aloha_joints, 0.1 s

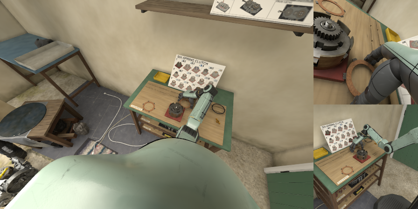R joints 9 33 73 36 -97 -71, 662 25 32, 0 1 -100, 34 94 0, 113, tips 20 -9 148, 32 122 150, 7 124 150, -13 49 72. Torso joints 611. Base. Camera 58 20 767, 53 25 -81, 43 -90 0
[0.155, 0.576, 1.269, 0.632, -1.700, -1.240, 0.98, 0.020, -0.009, 0.148, 0.032, 0.122, 0.150, 0.007, 0.124, 0.150, -0.013, 0.049, 0.072, 0.611, 0.000, 0.000, 0.000]

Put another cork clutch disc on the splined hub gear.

[0.154, 0.577, 1.281, 0.632, -1.709, -1.229, 0.85, 0.020, -0.002, 0.150, 0.030, 0.122, 0.150, 0.009, 0.118, 0.151, -0.013, 0.050, 0.072, 0.611, 0.000, 0.000, 0.000]
